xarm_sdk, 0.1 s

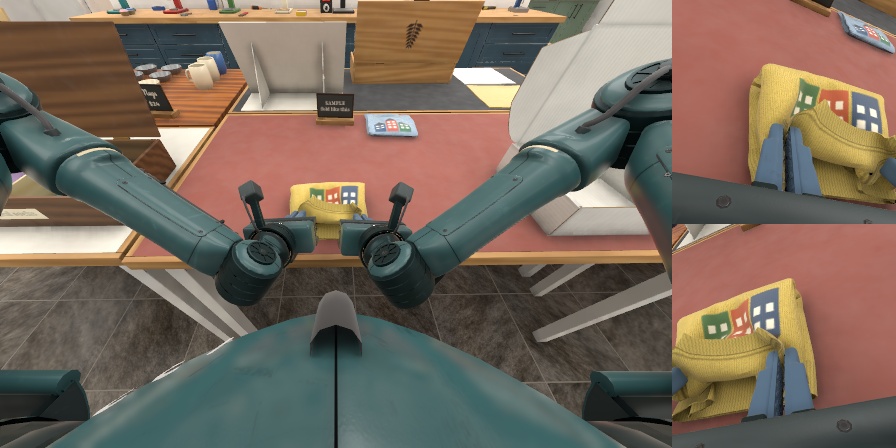R 417 -49 40, 86 13 -49, 7 -99 -13, 4. L 424 77 43, 87 -13 -47, -7 -99 14, 5. Base. Head 0 49. Camera 107 0 381, 66 0 -75, 0 -100 0
right.set_servo_cartesian([417.1, -49.5, 40.2, -164.8, -59.4, -9.2])
right.set_gripper_position(32)
left.set_servo_cartesian([423.6, 76.9, 42.9, 163.2, -60.7, 10.7])
left.set_gripper_position(36)
base.move(0.0, 0.0, 0.0)
head.move(0.0, 48.8)

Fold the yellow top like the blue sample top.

right.set_servo_cartesian([414.9, -49.5, 34.9, -164.3, -60.8, -9.6])
right.set_gripper_position(28)
left.set_servo_cartesian([422.4, 78.8, 37.6, 163.6, -62.3, 10.8])
left.set_gripper_position(0)
base.move(0.2, 0.0, 0.0)
